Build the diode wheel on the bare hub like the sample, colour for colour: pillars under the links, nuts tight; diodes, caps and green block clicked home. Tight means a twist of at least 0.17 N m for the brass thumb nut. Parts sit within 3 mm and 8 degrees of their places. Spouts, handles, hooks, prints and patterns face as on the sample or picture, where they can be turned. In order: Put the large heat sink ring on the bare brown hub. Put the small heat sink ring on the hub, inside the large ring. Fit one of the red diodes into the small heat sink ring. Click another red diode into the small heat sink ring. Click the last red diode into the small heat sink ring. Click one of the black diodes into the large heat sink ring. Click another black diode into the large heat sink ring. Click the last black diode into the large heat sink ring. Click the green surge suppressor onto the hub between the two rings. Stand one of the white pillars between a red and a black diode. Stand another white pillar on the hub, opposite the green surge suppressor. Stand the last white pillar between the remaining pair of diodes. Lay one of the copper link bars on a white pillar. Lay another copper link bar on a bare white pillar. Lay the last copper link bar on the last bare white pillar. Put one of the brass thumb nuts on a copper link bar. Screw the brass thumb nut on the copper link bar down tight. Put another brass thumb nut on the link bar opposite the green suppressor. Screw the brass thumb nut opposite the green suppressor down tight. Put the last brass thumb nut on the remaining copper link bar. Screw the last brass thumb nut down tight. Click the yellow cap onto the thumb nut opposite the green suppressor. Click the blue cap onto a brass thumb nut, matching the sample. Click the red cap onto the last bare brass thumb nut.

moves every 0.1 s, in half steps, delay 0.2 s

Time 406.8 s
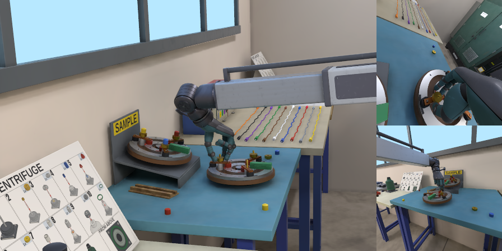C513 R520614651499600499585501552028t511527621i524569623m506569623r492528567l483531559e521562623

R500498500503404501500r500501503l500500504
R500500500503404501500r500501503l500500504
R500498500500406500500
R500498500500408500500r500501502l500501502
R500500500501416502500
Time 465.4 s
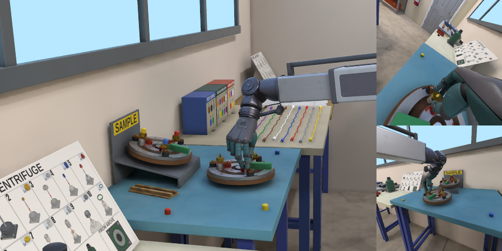C513 R539614630500600500448500415015t514531622i524563623m506560622r492530575l483531567e569562640

R498500501501534502500t506529487i497483495m500487494r500499496l501499496
R500500500501536502500t507530486r500499496l501500496
R500500500500536500500t508527489i497485496m500489496r500499496l501500497
R498500501500536500500t509526489i496486496m500489495r500499496l501500497
R498500501500536500500t511529487i496485496m499486494r500499496l500500498
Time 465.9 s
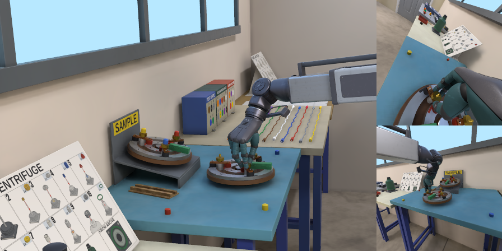C513 R539614630499600500424500435013t510532621i525561623m506560622r492529570l484530561e576562636

R500500500500536500500t513532484i496484495m499485492r500500496
R500500500500536500500t514534483i496484495m499484492l500501499
R500500500500536500500t515533483i496483494
R500498500502534499500t516533483m500487494r499501498
R500498500502534499500
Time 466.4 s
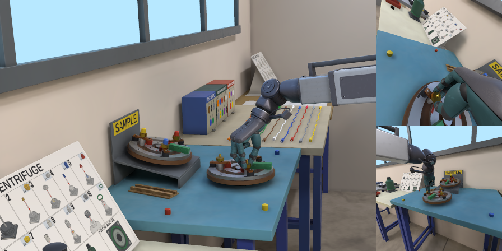C513 R538615630500600499408500461011t508533621i524560622m505558622r492528566l483530558e582562629

R499500498500536500500t517532483i496480493r500500498
R499498498500538500500
R499498498500536500500t518532483m501489494r500500498
R497500499500536500500
R499498496502536499500t519533482
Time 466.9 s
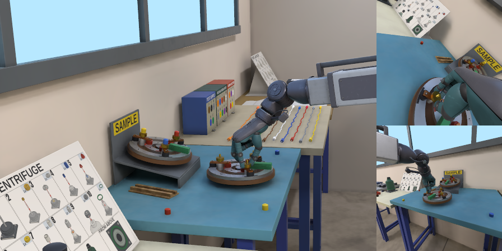C513 R539615631500600499400500497011t507534621i523562623m505557621r492529564l483531557e586561621

R499498492500534500500
R498498492500522500500
hold
Rt520531483m499491496
hold
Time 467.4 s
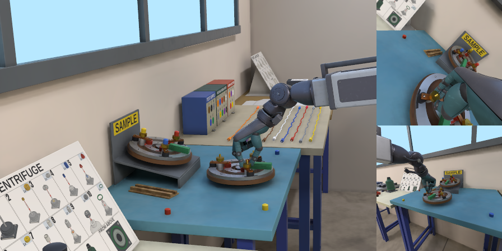C513 R539615632500600500403500523008t508535620i521562623m507556620r492529564l483531557e587561615

Rt516525488i499484495m499493497
Rt506509498i500495499m500498499r500500499
Rt500499500i500501500m500501500r500500501
Rr499500500
Ri499501500m500501500r500500499
Rt503500500i500501500r500500499
Rt504499500i500503500m501502499
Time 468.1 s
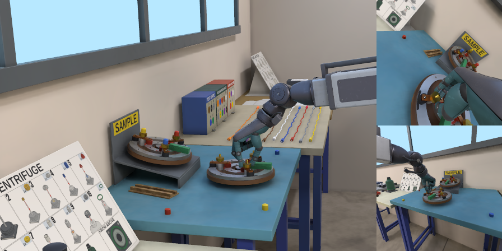C513 R538614631499600500403499523013t505532621i521563623m506558621r492529565l483531557e587561614

Rt507493500i501507500m501507500r500500503l500500503
Rt510492500i501507500m500511500r499501506l500500505
Rt511494500i502504500m500511501l499501509
Rt505498501m499504501l500501506
Rt500501501i501499500r500501503
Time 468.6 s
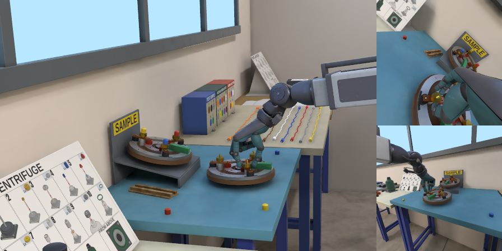C513 R538614630500600500403500523029t513525621i522570623m507568622r492529569l483531561e587561614

Rr500501503l500501502
R500494500r500501503l500501502
R501488497500498500500r500501503l500501502
R500482487500490500500r500501503l500501502
R500478475500480500500r500500503l500500504
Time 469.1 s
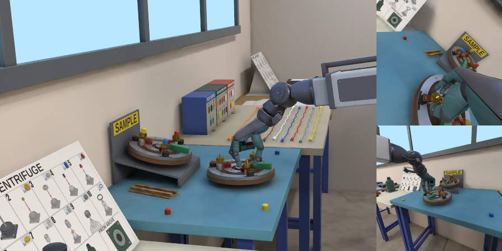C513 R539613630500600500403500523030t515525622i523570623m506570622r492531575l482532566e587561614

R503480457500468500500
R506486441499456498500
R507492424499444498500
R507496412498436501500
R510500406498432501500
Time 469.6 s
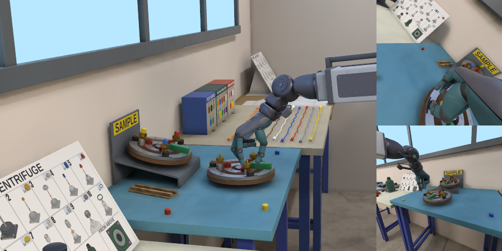C513 R540609619500600501400500494029t515525622i523570623m506570622r492531578l482532570e588556611

R509506405497430499500
R507512405497430499500
R508518409497432499500
R507524424497442499500
R504530442497456499500
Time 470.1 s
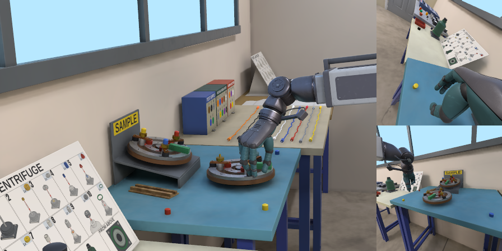C513 R543610593499600501424500435029t515525622i523570623m506570622r492531578l482532570e585557603

R502534461498470501500
R501532479498482501500
R501526489
R499518498499498498500
R500512500
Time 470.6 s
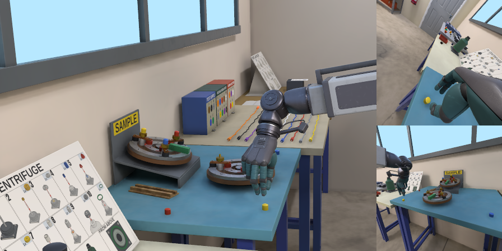C513 R544618581499600500448500415029t515525622i523570623m506570622r492531578l482532570e579563597

R499506503
R499502503
hold
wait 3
R500508500t500502500i500498500m500498500
R501516502t501505499i500497500m500499500r500500499
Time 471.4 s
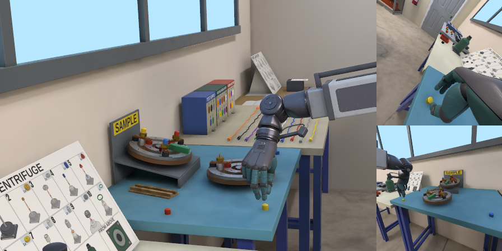C513 R544620580500600500448500415029t515525622i523570623m506570622r492531578l482532570e578566597

R501524502498498501500t500501500i500498500
R501530502t500501500i500499500
R500528500m500499501
R498520501
R499514503i500501500m500499500
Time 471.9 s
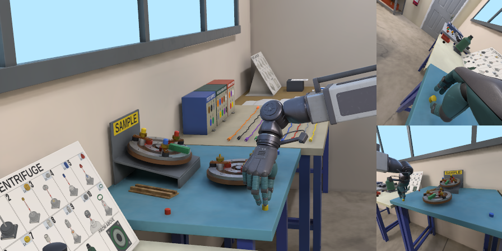C513 R545625580500600499449499414025t515528622i523567623m506569622r492531578l482532570e578570597

R499508503
hold
hold
Rt500501500i500497500m500499500
Rt500504500i500494499m500496500
Rt500504500i500494499m500496500
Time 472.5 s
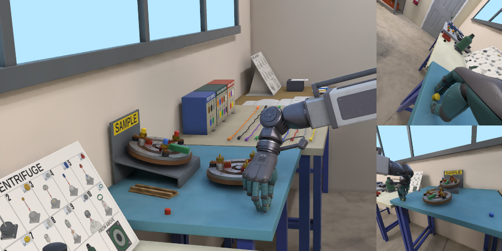C513 R545628580499600499449499414025t515528622i523568623m506567623r492531578l482532570e578573597

Rt500504500i500495499m500495500
Rt500504500i500498500m500495500
Rt500504500m500495500
Rt500504500i500499500m500495500
Rt500499500i500498500m501500500
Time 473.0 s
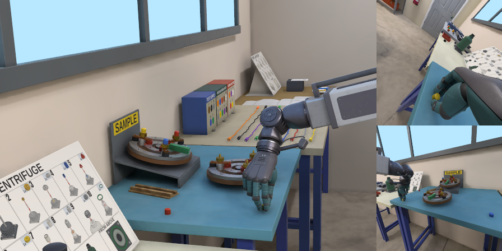C513 R545628580499600499449499414013t515533622i523561622m506561623r492531578l482532570e578572597

Rm500501500
hold
Ri500496499
Ri500495499
Rt500502500i500501500m500499500
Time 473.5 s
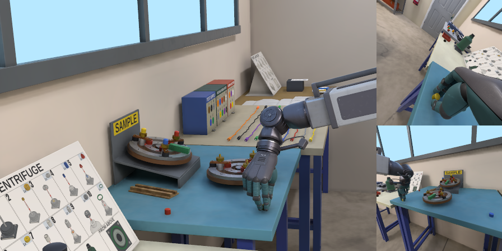C513 R545628580499600499449499414012t515533622i524560622m506560623r492531578l482532570e578572597

Rt500508498i499500500m500497499r500500499l501500500
Ri499499500m500496499r500499496l501499496
Rt501506498i499497499
Rt501507498i499495499m500496498r500499496l501499496
R500496500t501508498m500495498r500499496l502500496
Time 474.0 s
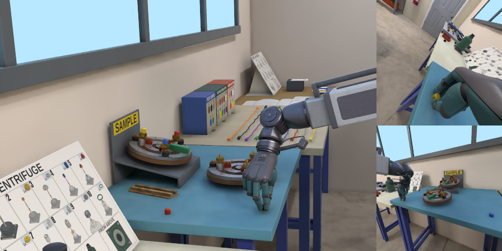C513 R545628580499600499449499414010t515534622i523559622m506559623r492531578l482532570e578572597

R501490502t501509497i499494499r500499496l502500496
R499480503t501510497r500499496l501500496
R497470505500502500500t501510496r500499496l500499496
R494458514500506500500t501511496r500499496l500500496
R490448526500510500500r500499496
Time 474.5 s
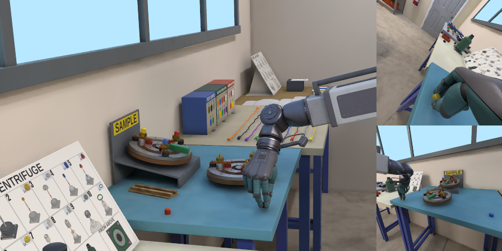C513 R545627580499600499449499414009t515534622i523558622m506558623r492529572l484531562e578570597

R485444545500518500500m500495498r500500496l500500498
R477446564500526500500t502512496
R469454586500532500500t502513495i499494498m499494497r500500497
R465464600500538500500
R464474604500540500500r500501497
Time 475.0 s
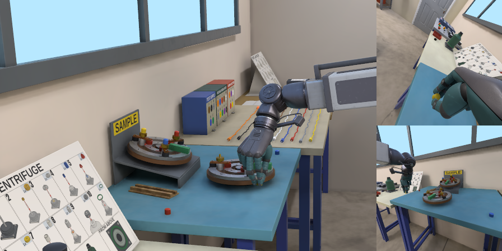C513 R541612590499600500437499422008t515535622i523558622m506558623r492528566l483531557e578559603

R463482607500542500500
R462488609502542499500
R462492609502542499500
R462496609503544501500
R463500607503542501500
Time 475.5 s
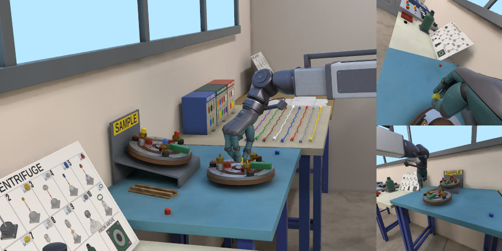C513 R532605618500600499413499451008t516535622i523558622m505558622r492529564l483531557e574554622

R469502594502536499500
R474504576500530500500
R479506557501524502500
R484510541503516501500t500512496i499493498
R491514524502510499500
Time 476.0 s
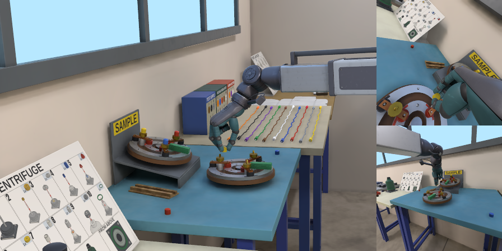C513 R523604644500600499401500484008t516535622i523558622m505558622r493529564l483531557e569553637

R495514512
R497508505
R499504503
hold
hold
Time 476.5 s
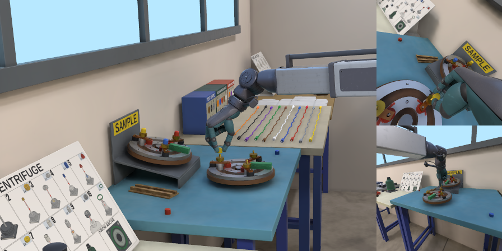C513 R520607651500600499400500493008t515535622i524558622m505558622r493529564l483531557e567556641

hold
R498500501500502500500
hold
hold
R498504501498500501500
R498506501496500499500
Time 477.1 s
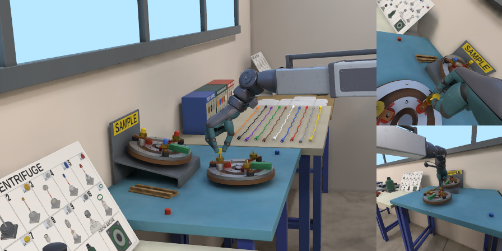C513 R520607651500600500400500494008t515535622i524558622m505558622r493529564l483531557e567556641

R498508501
R500508500
R500508500
R500510500
R500512500
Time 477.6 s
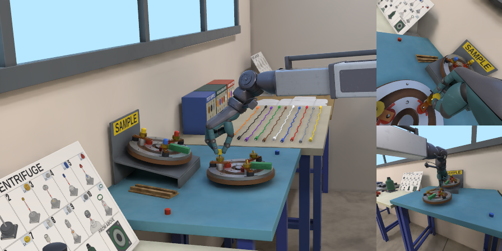C513 R520608651500600498400500494007t515535622i524558622m505558622r493529564l483531557e567557641

R500512500
R500512500
R498512501
R498512501
hold
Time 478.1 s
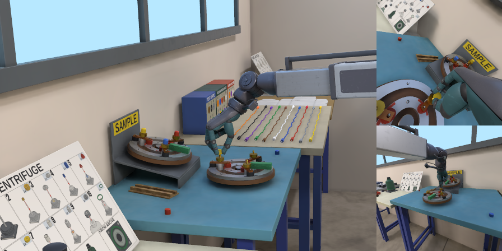C513 R520609651500600498400499494007t514537621i524558622m505559623r493529564l483531557e567558642

hold
hold
hold
R500506500
R500502500
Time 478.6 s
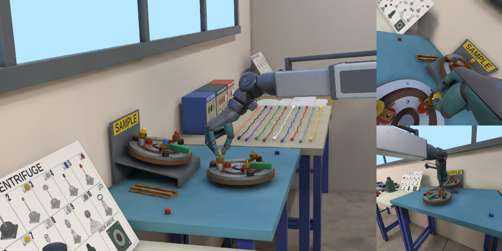C513 R520609651500600498400499494007t514537621i524558622m505559623r493529564l483531557e567558642

R500500500
R498496501
hold
hold
hold
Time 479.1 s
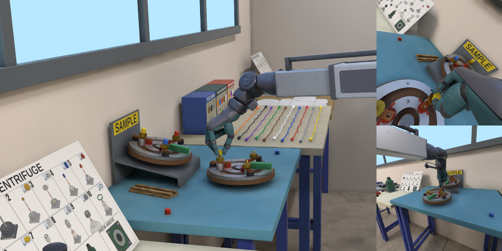C513 R520609651500600498400500494007t514536621i524558622m505558622r493529564l483531557e567557642

R500500500
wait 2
R500500500503500501500
R502500499503500503500
Rt502511496i498492498m501495498
R500502500
R498504501
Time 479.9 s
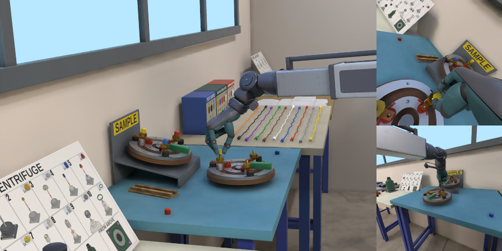C513 R520609650499600499400499494007t515536621i524558622m505558622r493529564l483531557e568557641

R498504501
R501504502
R501504502
hold
hold
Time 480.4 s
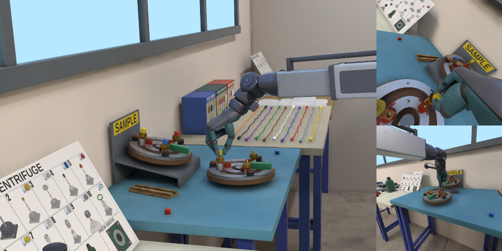C513 R520609651498600499400498494007t515535622i523557622m506557622r493529564l483531557e568558641

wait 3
R500502500503500501500
R500504500t502513495i499494498
R500506500503500503500
R500504500503500503500
R500502500
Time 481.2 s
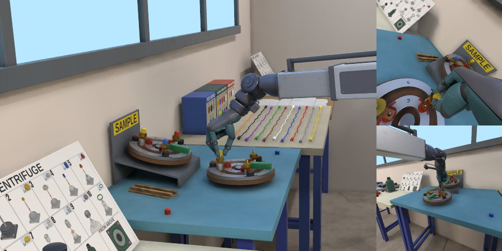C513 R520610651498600500400498494007t515535622i523557622m506557622r493529564l483531557e568559640

R498502501503500501500
hold
R500502500
hold
hold
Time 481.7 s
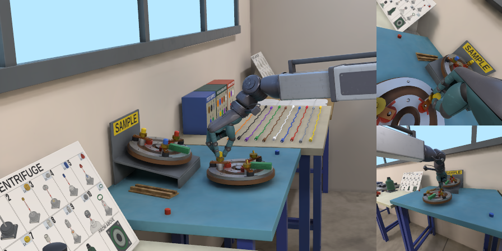C513 R520611651496600502400496494007t515535622i524557622m506557622r493529564l483531557e569560639

hold
Rt501506498i499497499m500498499r500500499
Rt500501500i500501500m500501500r500500499
Rt500499500r499500500
Rm500501500r499500500
Rt500499500i500501500m500501500r500500499
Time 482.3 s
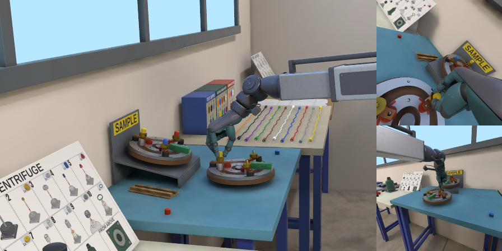C513 R520611650496600502400496494009t515535622i524558622m506558622r493529564l483531557e569560639

Rt500499500m500501500r500500499
Rt500495500i500505501m500505500r500500501l500500501
Rt500493500i500510501m500508500r499501507l500500502
Rt500495500i500508500m500506500r499501506l500501508
Rt500498500i500503500l500500508
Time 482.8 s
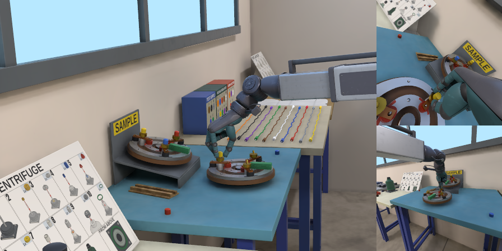C513 R520611650496600502400496494016t515531622i524562623m506562622r492529565l482531557e569560639

Rr500501507l500501508
Rr500501507l500502505
R498498501r500501504l500502504
R498494501r500501502
R498488501497500497500l500500503
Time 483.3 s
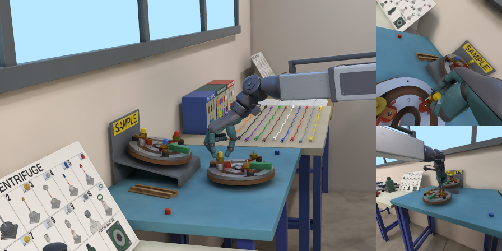C513 R520611650496600502400496494024t515527622i524567623m506567622r492531576l482532567e569560639

R498482501496500495500l500500501
R498480501496500495500l500500501
R498484501497500497500l500500501
R498490501
R499494503499500498500
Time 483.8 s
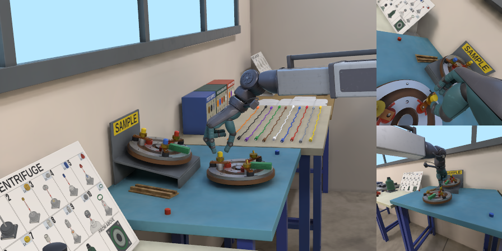C513 R520607650499600500400499494024t515527622i524567623m506567622r492531578l482532569e568556640

hold
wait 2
Rt500503500i500496500m500497500
Rt500505500i500495499m500496500
Ri500494499m500496500
Rt500504500i500496499m500496500
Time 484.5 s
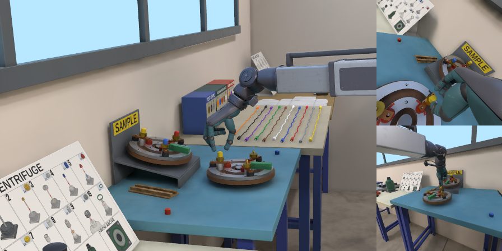C513 R520606651500600500400500494024t515528622i524567623m506567622r492531578l482532570e567555641

Rt500504500i500498500m500496500
Rt500504500m500496500
Rt500504500m500496500
Rt500504500i500498499m500496500
Rt500504500i500497499m500496500
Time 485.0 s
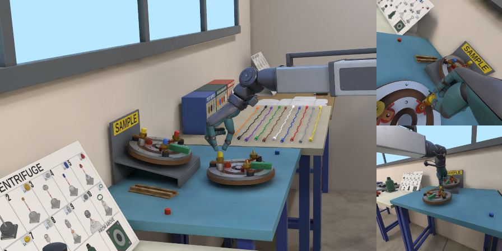C513 R520606651500600500400500494010t515535622i524560622m506560623r492531578l482532570e567555641

Rt500504500i500499500m500496500
Rt500504500i500502501m500496500
Rt500504500i500501500m500497500
Ri500498499
Ri500498500
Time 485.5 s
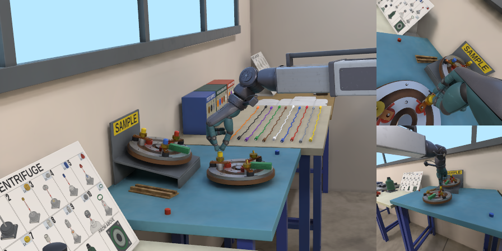C513 R520606651500600500400500494001t515540622i524558622m506554623r492531578l482532570e567555641

R498502501i500501501
R498506501
R500508500i500499500
R500510500i500495499
R498514501t499500500
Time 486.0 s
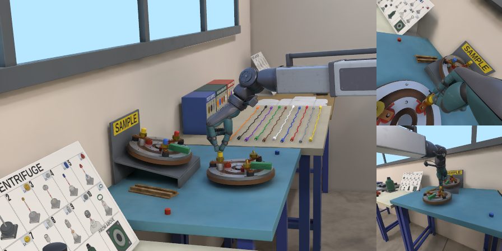C513 R520606651500600500400500494000t516543622i524559622m507553623r492531578l482532570e567555641

R498520501i500495499
R500522500t500505498i499499500m500498499
R500524500t501508497i499498500m499496499r500499497l501500498
R498526501r500499496l501499496
Rr500499496
